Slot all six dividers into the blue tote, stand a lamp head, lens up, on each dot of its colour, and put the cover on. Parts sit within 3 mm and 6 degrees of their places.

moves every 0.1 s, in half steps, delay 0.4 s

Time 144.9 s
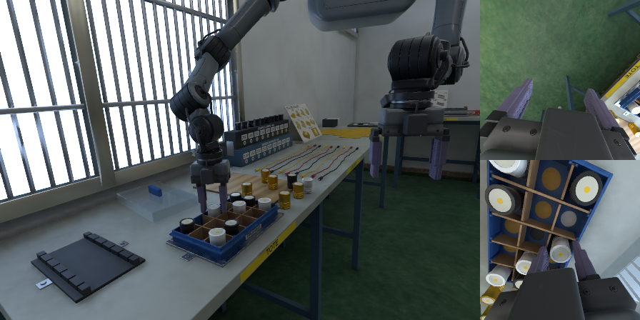C513 R478573414500600500400500509044e479465479 L579543376500600500403500526094e639488444

R545480579
R551492587
R554500590
R554502588
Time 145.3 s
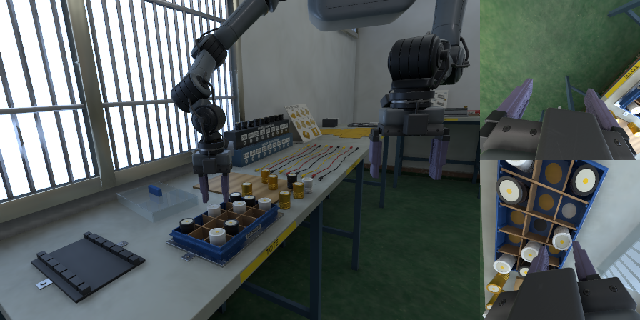C513 R481566419500600500400500509044e476464483 L579542376500600500403500526094e639488444

R550502585
R546500581
R536500561
R522500538
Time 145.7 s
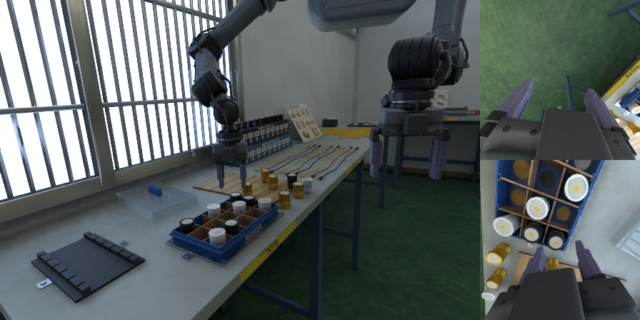C513 R492564438500600500400500509054e471459499 L579543376500600500403500526094e639488444

R511500517
hold
hold
hold
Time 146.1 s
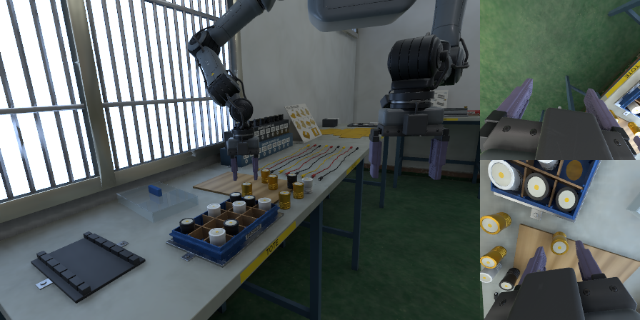C513 R501564454500600500400500509054e469454509 L579543376500600500403500526094e639488444

hold
R497510497
R496518495
R498526494
R497532497500500500460
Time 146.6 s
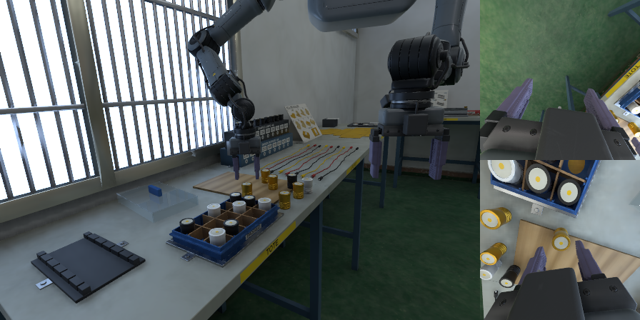C513 R502564455500600500400500509054e469454511 L579543376500600500403500526094e639488444

R499526498500500500460
R499512498500500500460
R499504498
R500502500500500500460
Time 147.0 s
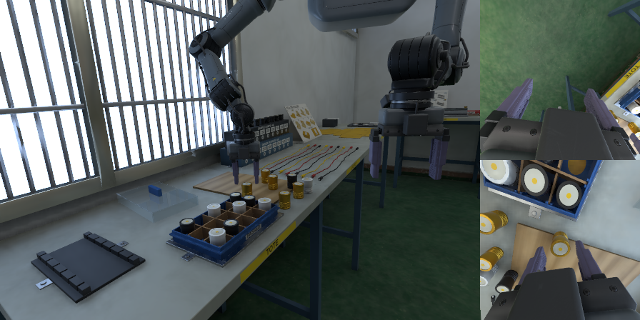C513 R501569454500600500400500509054e470456510 L579543376500600500403500526094e639488444

R501500502500500500465
hold
hold
hold
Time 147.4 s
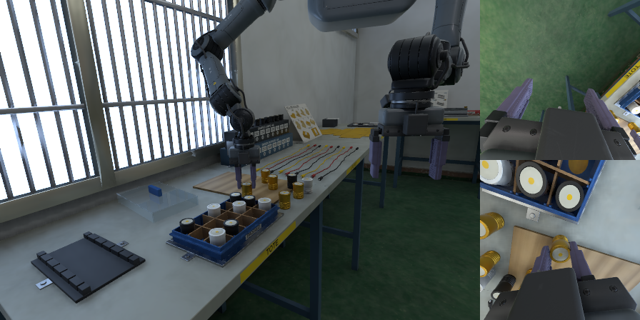C513 R501572454500600500400500509035e471458509 L579543376500600500403500526094e639488444

hold
R500488500
R500472500
R497448497
R491432489500496500500
R478444462500490500500
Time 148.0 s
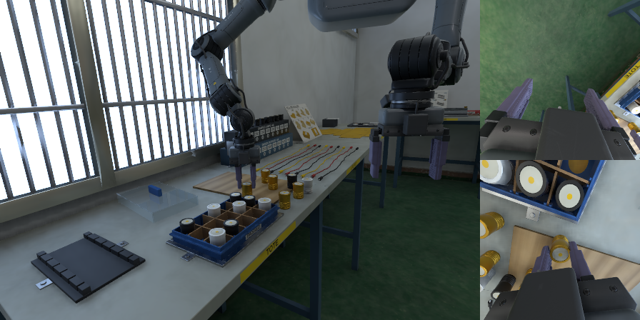C513 R501571454500600500400500509034e471458509 L579543376500600500403500526094e639488444

R466468434500484500500
R461490421500480500500
R458502418500480500500
R457504422500480500500
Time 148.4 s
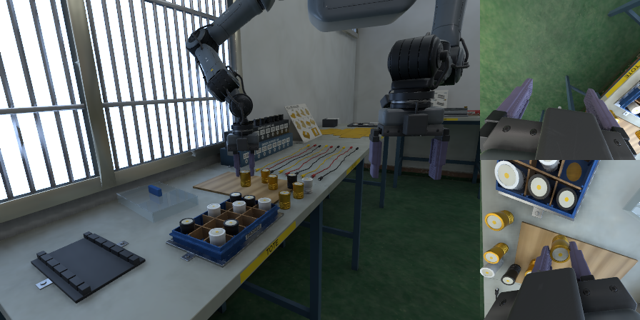C513 R499559452500600500400500507034e468452510 L579543376500600500403500526094e639488444

R460504428500482500500
R472504447500486500500
R484502467501492502500
R493500488
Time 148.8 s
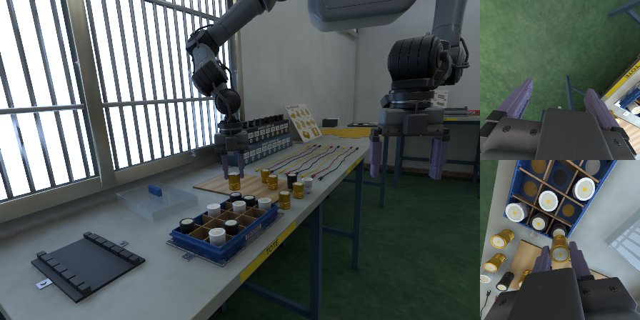C513 R491557435501600500400501492034e469456500 L579543376500600500403500526094e639488444

R497500497
R498500501498500501500
R500500500
hold
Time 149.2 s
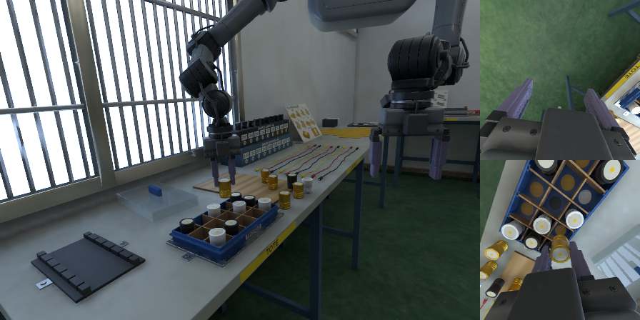C513 R485558424500600500401500483034e471459491 L579543376500600500403500526094e639488444

R500502500
R500512500
R501526497
R501544497
R500554500
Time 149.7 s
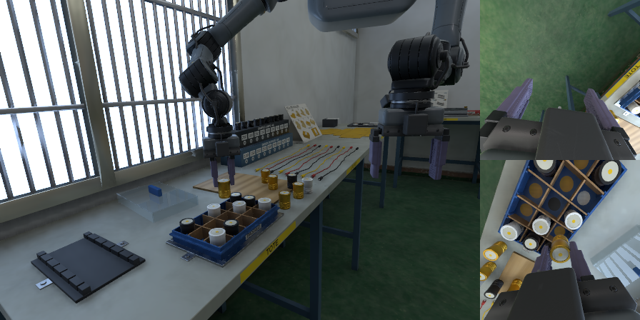C513 R485558424500600500401500483034e471459491 L579543376500600500403500526094e639488444

R501546502
R500532500500500500510
R499520498
R500512500
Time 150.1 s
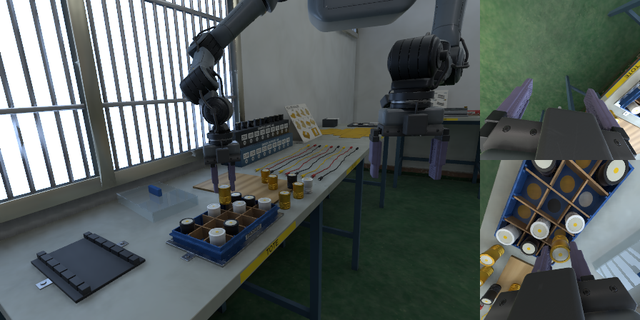C513 R485564424500600500401500483034e473461489 L579543376500600500403500526094e639488444

hold
R500502500
hold
R500500500
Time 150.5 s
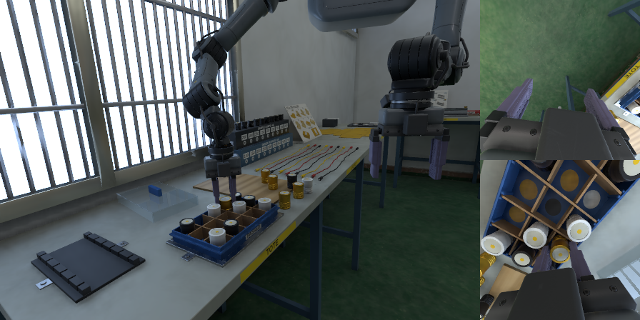C513 R485572424500600500401500483034e476464488 L579543376500600500403500526094e639488444

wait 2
R500486500
R502470506500500500510
R512462525e478476526
R526464552e474470543
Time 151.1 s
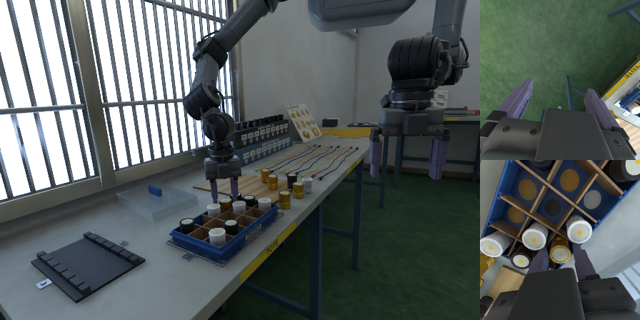C513 R485573424500600500401500483044e476465488 L579543376500600500403500526094e639488444

R536478572
R543494584
R547500589
R545500588
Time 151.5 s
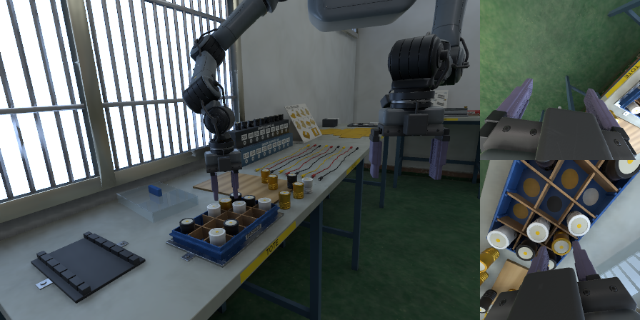C513 R487567426500600500401500483048e473462491 L579542376500600500403500526094e639488444

R545500588
R545500588
R546500587
R545500588
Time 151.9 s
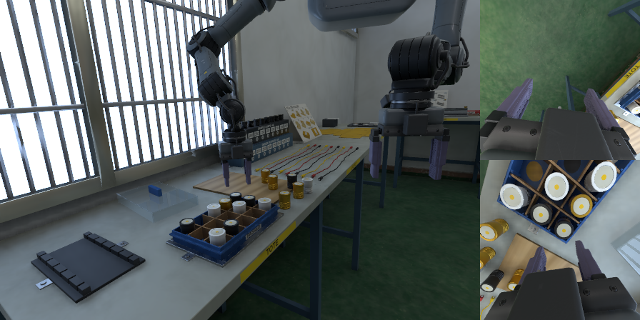C513 R495564444500600500401500483054e469456503 L579543376500600500403500526094e639488444

R545500588
R545502588
R543502584
R540500577
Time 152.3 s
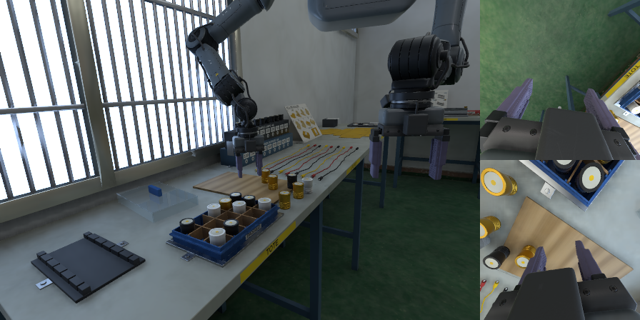C513 R505564464500600500401500483054e467450514 L579543376500600500403500526094e639488444

R530500557
R519500535
R509500516
R502500506
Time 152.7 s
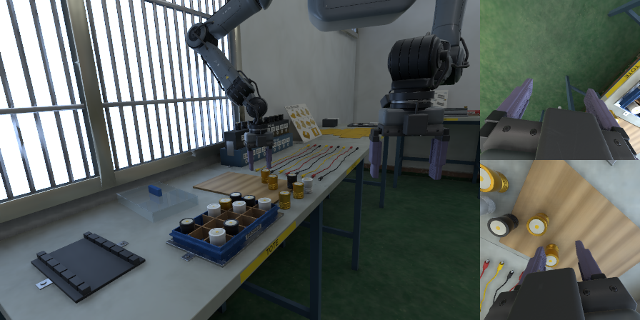C513 R515564484500600500401500483054e466445521 L579543376500600500403500526094e639488444

hold
hold
hold
hold
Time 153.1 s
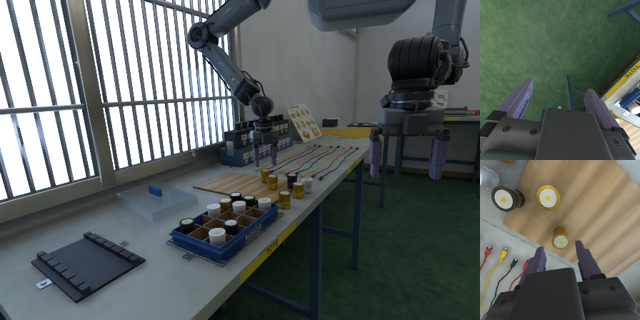C513 R519564493500600500401500483054e467443525 L579543376500600500403500526094e639488444

R499500498
hold
R499500498
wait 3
R500508496
